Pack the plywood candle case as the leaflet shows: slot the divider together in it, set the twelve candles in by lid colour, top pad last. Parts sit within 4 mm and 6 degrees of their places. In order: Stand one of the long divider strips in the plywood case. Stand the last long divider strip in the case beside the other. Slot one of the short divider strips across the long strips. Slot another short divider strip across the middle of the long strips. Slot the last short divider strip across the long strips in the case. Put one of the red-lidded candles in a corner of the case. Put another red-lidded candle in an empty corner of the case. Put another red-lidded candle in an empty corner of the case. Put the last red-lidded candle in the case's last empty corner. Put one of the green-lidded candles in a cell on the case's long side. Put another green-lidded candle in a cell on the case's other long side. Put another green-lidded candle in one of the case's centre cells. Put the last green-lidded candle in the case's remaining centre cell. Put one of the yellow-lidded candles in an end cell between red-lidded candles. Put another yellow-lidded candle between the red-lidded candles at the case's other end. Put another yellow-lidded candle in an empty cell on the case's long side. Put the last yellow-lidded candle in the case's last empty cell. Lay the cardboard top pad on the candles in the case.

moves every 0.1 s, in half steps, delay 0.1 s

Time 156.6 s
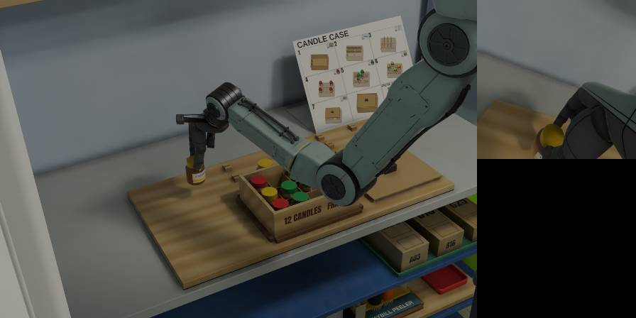C532 R461719607479598496480500598019t519530649i520583650m508553581r487548573e546683525

R578468492498534499500
R591490491498540499500t502515497m500501497r500501497
R594498490498542499500
R596502490499544497500
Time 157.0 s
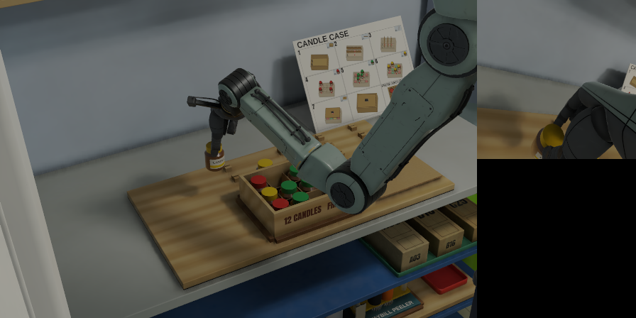C532 R476710606478598501505500600020t519530649i520583650m508553577r487550569e551687520

R595502491499544497500r500502499
R595502489499544497500
R594502490499544497500
R585502492498538499500
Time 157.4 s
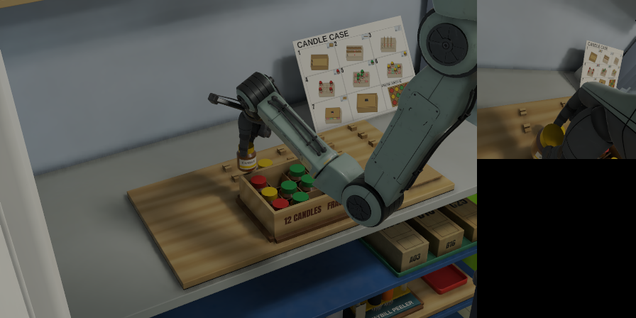C532 R497710604480598508536500593020t520530649i520583650m508554576r487552567e558690515

R571502493498532499500
R551502494499524497500
R530500498499516497500
R513500499
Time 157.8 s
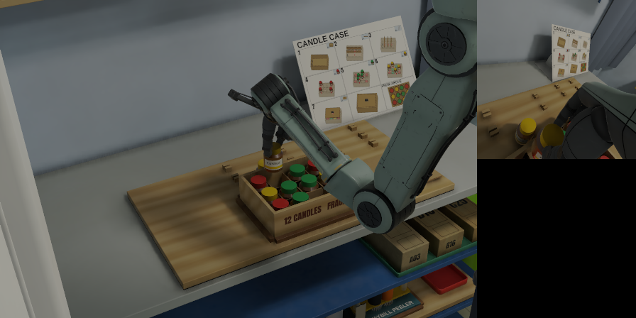C532 R513711603482598512558500582020t520530649i520583650m508554576r487552567e563692512

hold
hold
hold
R502508497502500501500
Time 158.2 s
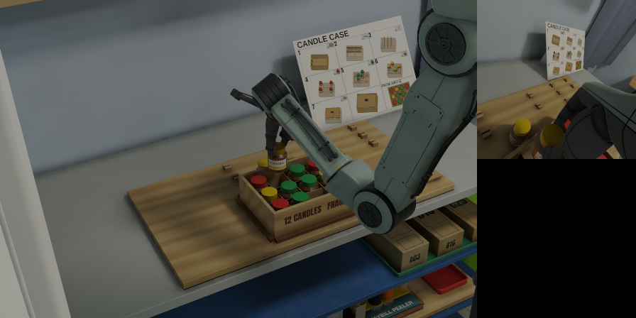C532 R514711602483598512560500580020t520530649i520583650m508554576r487552567e563692512

R502518494501502503500
R500532496501502503500
R500540500
R500546500
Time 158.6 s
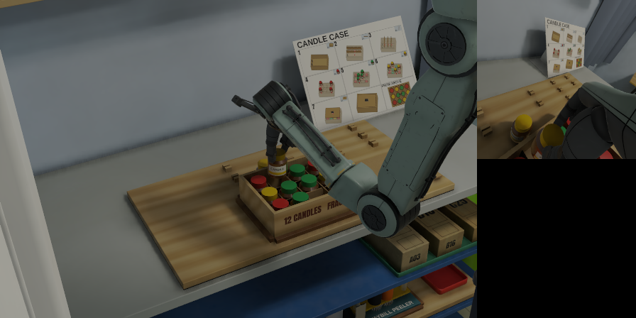C532 R514716602482598513561500579020t520530649i520583650m508554576r487552567e564693510

R501546498
R501546498
R501542498
R501536498
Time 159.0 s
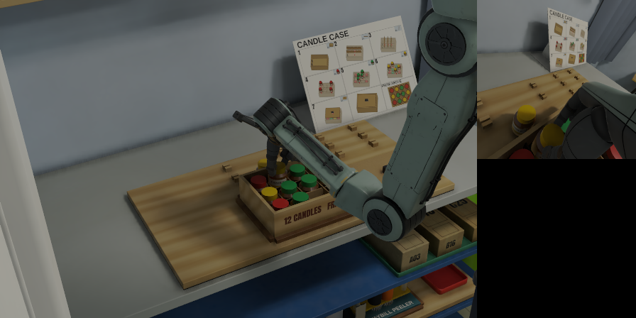C532 R515727602482598513561500579020t520530649i520583650m508554576r487552567e567694508

R501526498t501511498i502489498
R501514498t500504499i500496499
R500506500t500499500i500501500
hold
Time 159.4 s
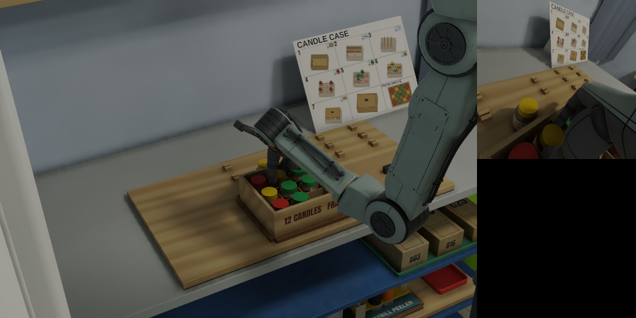C532 R515732602482598513561500579021t519529649i520584650m508554576r487552567e568694506

Rt500499500i500501500
hold
Rt500497500i500503500
Rt501496500i500503500
Ri500502500
R500498500t500498500m500499505r500498504
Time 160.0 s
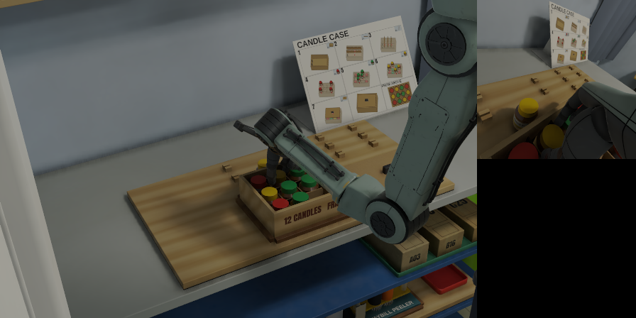C532 R515732602482597513561500579027t520525649i520588650m508554576r487552567e568694506

R500486500m500499506r500498505
R499474502t500499500i500501500m500499507r500498506
R496460510498500499500t500497500i500503500m500499506r500499506
R492452521494502494500m499499506r500499506
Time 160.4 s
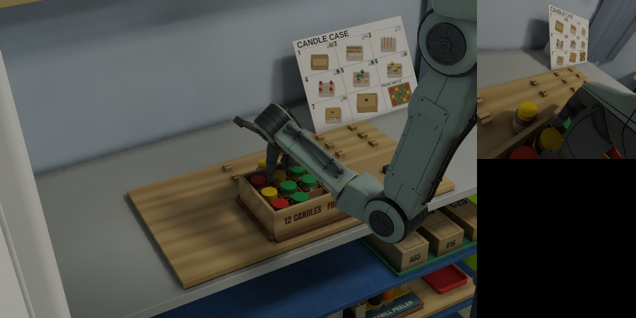C532 R515728602482598513561500579028t520523649i520588650m508553583r487550573e568694507

R480464544491508487500m499500505r500499505
R470486564487512483500i500501500
R467502567485512483500m500501502r500500502
R471508562486510484500r500500501
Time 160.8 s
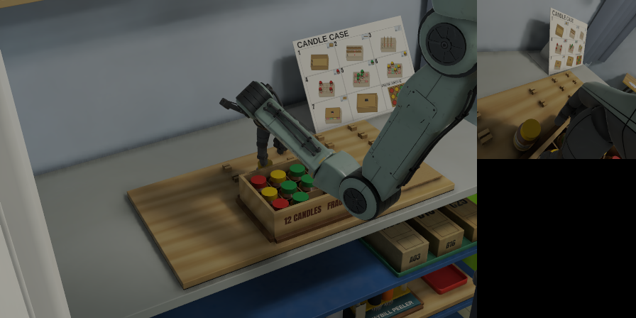C532 R510722612492599506566500575032t520521649i520591650m508552588r487548579e556689519

R480512547491508487500m500500501
R491518525495504492500
R497516508
R500508500500500500500
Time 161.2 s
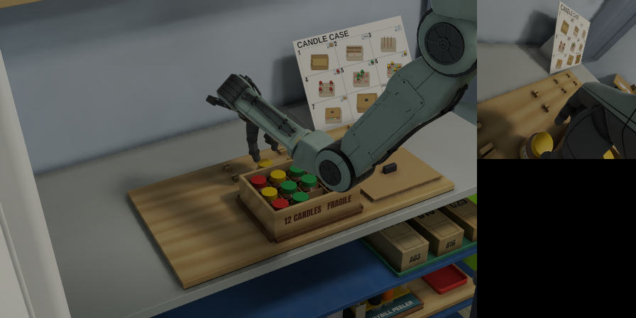C532 R507725620501600500569500572032t520521649i520592650m508552589r487548580e546680532

hold
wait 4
R497498501
hold
hold
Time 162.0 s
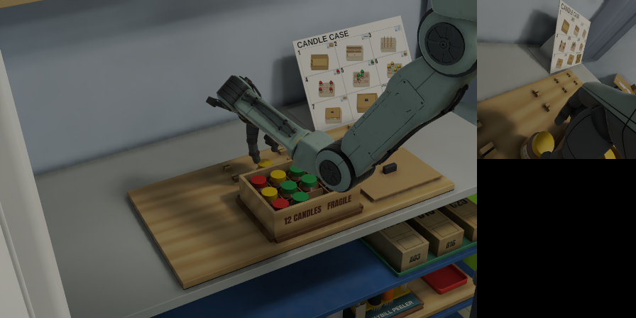C532 R507726620500600500569500572032t520521649i520592650m508552589r487548580e546680532

R500502500t500501500
R499510497t500502500i500498500
R500518496502502501500t500507499i500493499m500500499r500500499
R502526497t500501500i500499500m500500501r500500501
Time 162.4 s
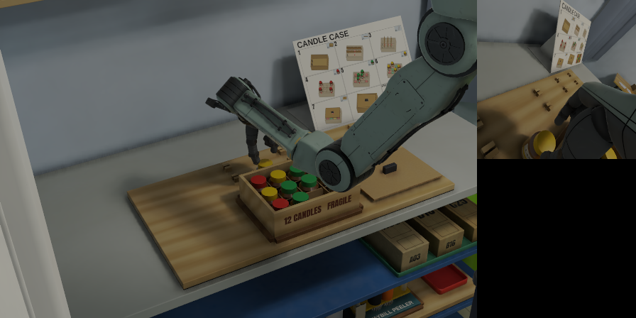C532 R506727620500600500570500572030t520522649i520591650m508552589r487548579e545680532

R501530498t500506499i500495499m500500499r500500499
R500528500t500499500i500500501m500500501r500500501
R500520500t500503500i500496500
R501512498t500503501i500497501
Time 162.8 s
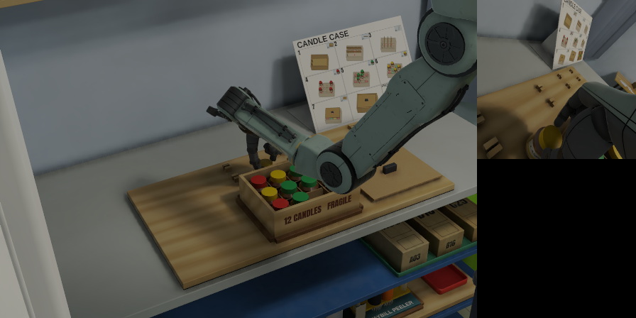C532 R506733620500600500570500571025t520526648i520587650m508552589r487548579e546681531

Ri500495500
R500500500t500504500i500495500
Rt500501499i500497499
Rt500507498i501492498m500500499r500500498
Rt501513497i502487497m500500496r500500496
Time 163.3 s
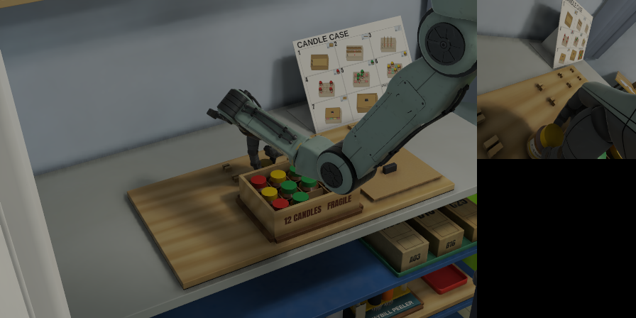C532 R506734620500600501570500571021t520528649i520584650m508552589r487548580e546681531

R500498500t501517497i502484497
R500486500t501516497m500500496r500500496
R500468500m500500496r500500497
R500438500m500500496r500500497
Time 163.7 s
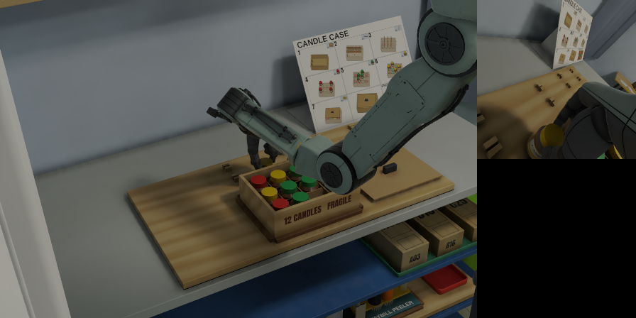C532 R506732620500600501570500571019t520529649i520583650m508552585r487549575e546681531

R500412500i502485496m500500496r500500497
R501402498
R507410493m500500496r500501497
R522438476498496499500
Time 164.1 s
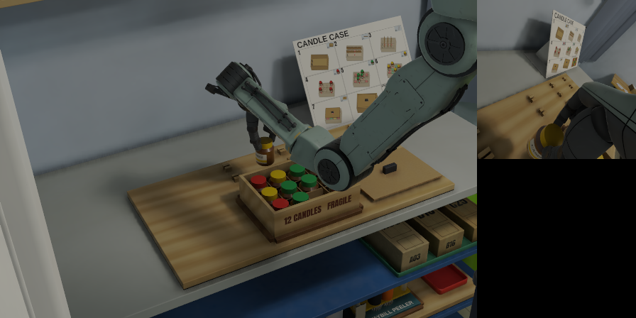C532 R507714619499600501570500571019t520529649i520583650m508552580r487549572e545680532

R539468456498494499500m500501497r500501497
R560492434498492499500
R573504418498488499500m500501498r500501498
R581510409500488500500
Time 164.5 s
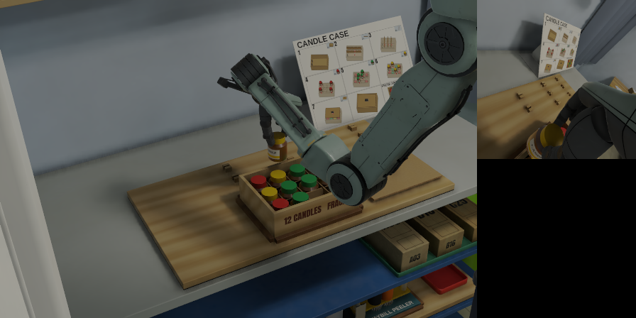C532 R517708608500600500566500575020t520529649i520583650m508553577r487550569e551685526

R585510407500488500500
R578510414498488499500m500501500r500501499
R566508426497490498500
R548506445497492498500
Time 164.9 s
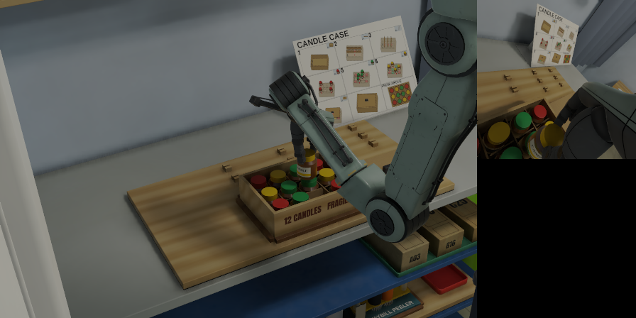C532 R534710589499600501559500581020t520529649i520583650m508554576r487551568e568694507

R530504467
R514504485
hold
R500500500
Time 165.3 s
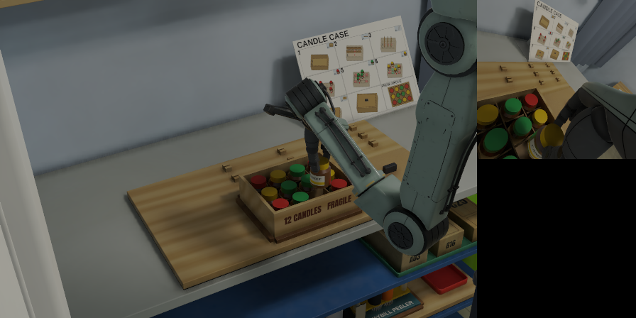C532 R540711583499600500557500582020t520529649i520583650m508554576r487551567e576696499

hold
hold
R502506497502498501500
R504518493502498504500
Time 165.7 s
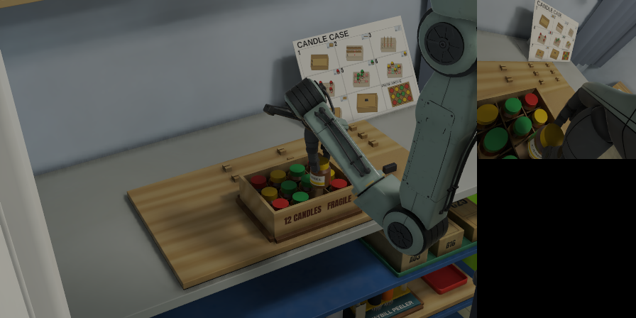C532 R540711583499600500557500583020t520529649i520583650m508554576r487551567e576696499

R504530493502500504500
R502542497
R500546500502500501500
R500548500
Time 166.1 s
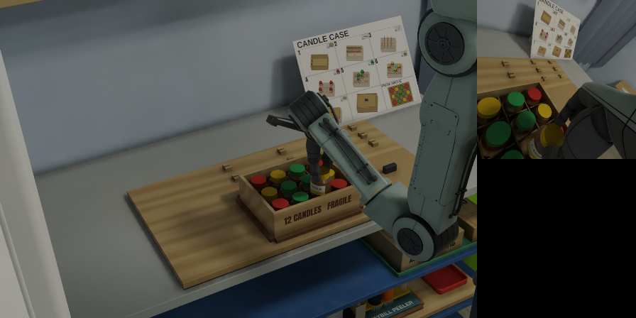C532 R540719582498600501556500583020t520529649i520583650m508554576r487551567e579696495

R500546500
R499546502
R499538502
R500528500t502512497i502488497
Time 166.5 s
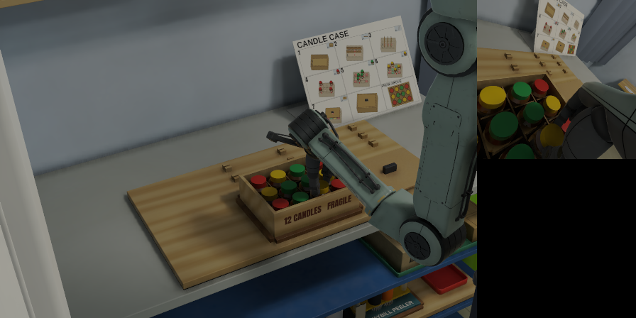C532 R540729582498600501556500583020t520529649i520583650m508554576r487551567e582696492

R500516500t501505499i501495499
Rt500499500i500501500
hold
Rt500499500i500501500
hold
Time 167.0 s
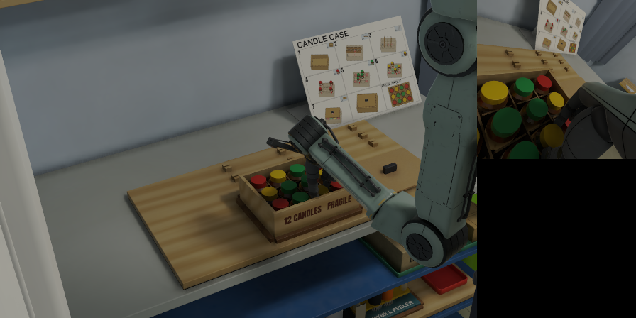C532 R540732582497600502556500583024t520527649i520585650m508554576r487551567e583696491

Rt500498500i500502500
Rt499496500i499504500
Rt499496500
Rt499496500i500502500
R501490498t499496500
R503474499t499500500i500498500m500498514r500497512
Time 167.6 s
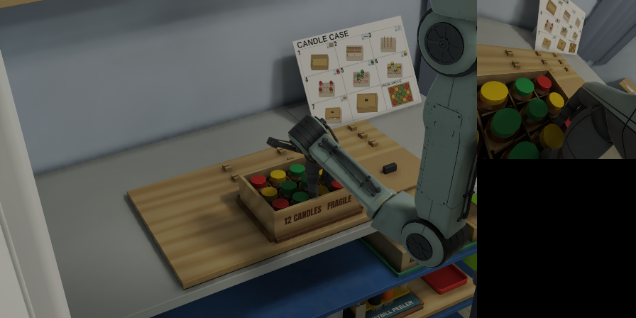C532 R540732582497600502556500583027t520525649i519589650m508554576r487551567e583696491

R507458504500496500500t499505500i500495500r500497513
R516450512500490500500t500505500i500495500m500499511
R534464528500480500500t500505500i500494500
R552484542501470498500t500504500i501494500
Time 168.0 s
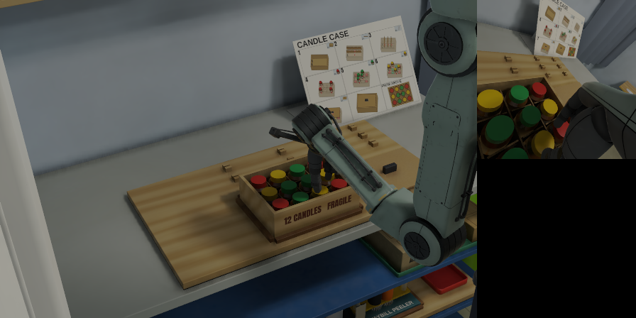C532 R542724583497600501553500585022t519527649i520585650m508552589r487548579e582696492

R563496549501466498500t500504500
R566500549501464498500t500501500i500499500
R566500549501462498500t500504499i500495499m500500499r500500499
R565500550501462498500t500501500i499500500m500500501r500500499
